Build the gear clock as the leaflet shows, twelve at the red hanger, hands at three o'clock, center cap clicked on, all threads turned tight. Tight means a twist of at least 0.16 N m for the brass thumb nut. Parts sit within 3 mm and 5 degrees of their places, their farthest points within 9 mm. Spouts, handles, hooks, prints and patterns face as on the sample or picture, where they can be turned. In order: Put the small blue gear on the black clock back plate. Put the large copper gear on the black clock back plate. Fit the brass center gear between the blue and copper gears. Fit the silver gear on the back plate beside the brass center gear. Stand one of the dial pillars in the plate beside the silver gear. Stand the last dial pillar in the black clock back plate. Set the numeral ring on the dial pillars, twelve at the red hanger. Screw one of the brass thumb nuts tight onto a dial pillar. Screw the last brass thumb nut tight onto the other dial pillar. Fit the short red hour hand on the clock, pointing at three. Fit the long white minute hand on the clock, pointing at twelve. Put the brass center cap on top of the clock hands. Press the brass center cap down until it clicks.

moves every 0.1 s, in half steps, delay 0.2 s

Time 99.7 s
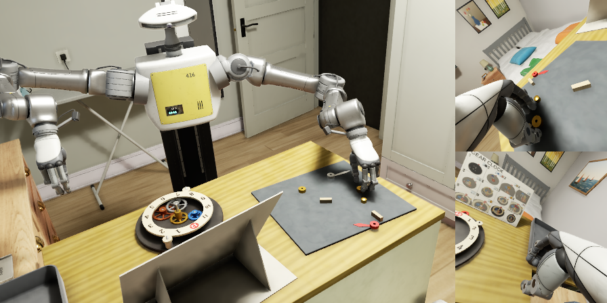C529 R364639477501600500527500404038t514523634i526578635m507578636r489543571e295577561 L586682507500600501473499596039t514477634i525422636m507422635r490457571e585641620

hold
L501512503498500499500t500498500i500502500m500501501
L502522501t501494500i500505500m500504501
L502520501i500505500m500505500
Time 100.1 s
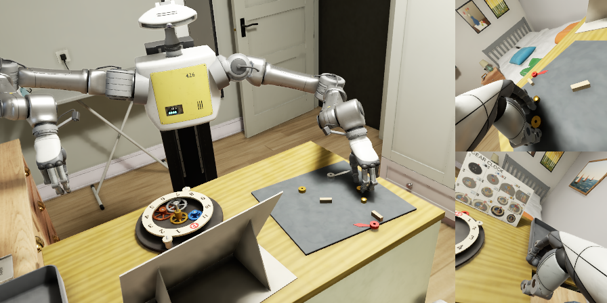C529 R364639477501600500527500404038t514523634i526578635m507578636r489543571e295577561 L586682507500600500473500596038t514477634i525423636m507422635r490457571e585641620

L502514501t501495500i500506500m500506500
Lt501495500i500506500m500506500
Li500506500m500505500
Lt501495500i500506500m500506500
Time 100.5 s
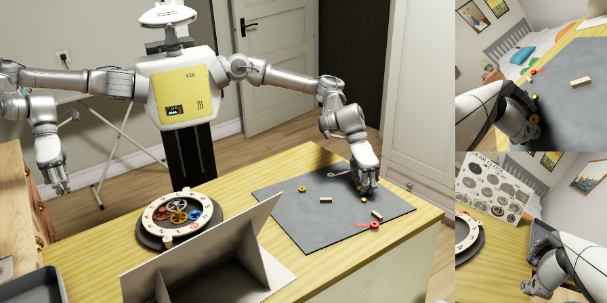C529 R364639477501600500527500404038t514523634i526578635m507578636r489543571e295577561 L587685507500600500473500596025t515470634i526430636m507428636r490457571e584643620

Lt501495500i500506500m500506500
Lt500500499i500501500m500506500
Lt500496499i500503499m500502499
Lt501491497i499504498m500502498r500499498
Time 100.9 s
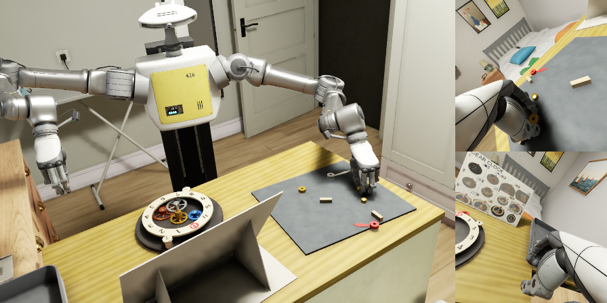C529 R364639477501600500527500404038t514523634i526578635m507578636r489543571e295577561 L587685507500600500473500596019t515469635i526434636m507434636r490457571e584643620

Lt501486497i499505498m500503498r500500497
Lt501489498i499503499m500503499r500500497
Lt501490498i499504499m500504498r500500497
L499498502t501491498i499505499r500500497
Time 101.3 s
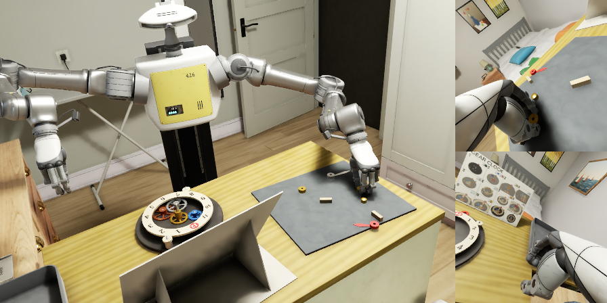C529 R364639477501600500527500404038t514523634i526578635m507578636r489543571e295577561 L587685507500600500473500596017t516467634i526434635m507433636r490457568e584643620

L496478503t501491498r500500497
L490454502500502500500t501490497r500500497
R498502504 L469436505500506500500t501490497i499506498m499505498r500499497
R498502504 L445428506500512500500t501489497r500499497
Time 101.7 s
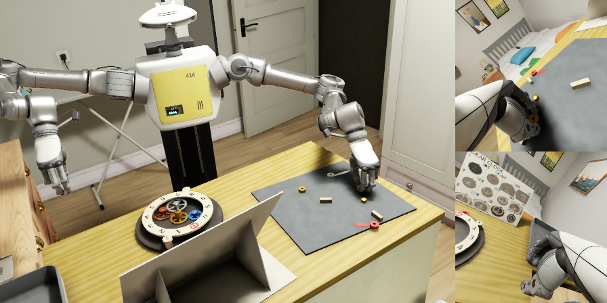C529 R364639477500600500527500404038t514523634i526578635m507578636r489543571e295577561 L586681507500600500474500596018t516467634i526434636m507433635r490457565e585640620

L420438509499520502500t501488497i499507498m499506498
L404454508500526500500t501488497r499499498
L395470508500530500500t501488497
L392480511501532503500t501488497m500505498r500499499
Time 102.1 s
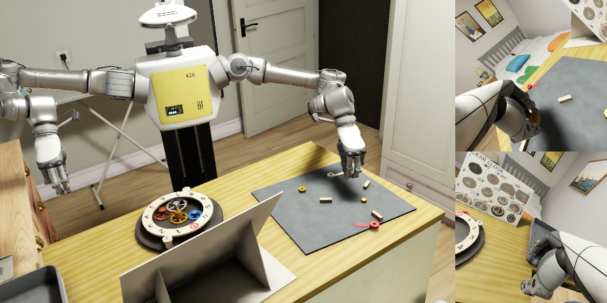C529 R364639477501600500527500404038t514523634i526578635m507578636r489543571e295577561 L570668508501600499486501599017t516467634i526435636m506433635r489455562e586635619

L392486511501532503500t501488497r500498499
L390492510500530500500t501488497
L388496509500530500500t501488497
L390500510501530503500t501488497
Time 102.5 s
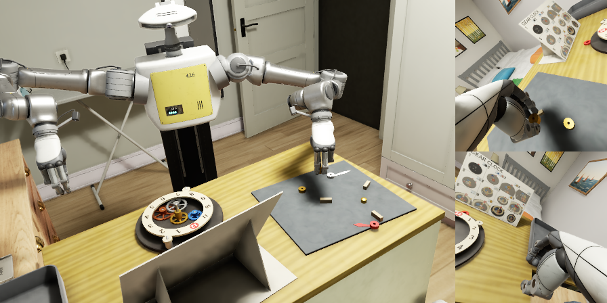C529 R364639477500600500527500404038t514523634i526578635m507578636r489543571e295577561 L548664510501600499509500600017t516467634i526435636m506434635r489453560e586636614

L390500510501532503500t501488497
L389502512499532502500t501488497
L389502512500530500500t501488497
L390502510502530501500t501488497
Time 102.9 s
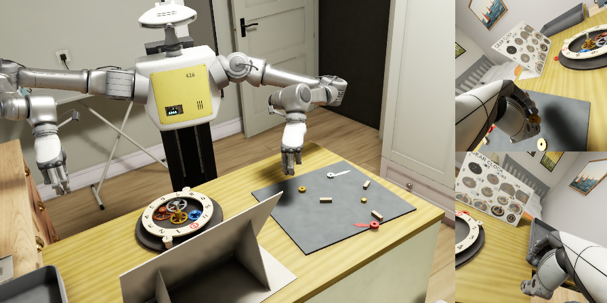C529 R364639477500600500527500404038t514523634i526578635m507578636r489543571e295577561 L524664512500600499531500595017t516467634i526435636m506434635r489453560e583640605

L390500510501530503500t501488497
L390500510499530502500t500488497
L392500511499530502500t500488497
L392500511499532502500t500488497
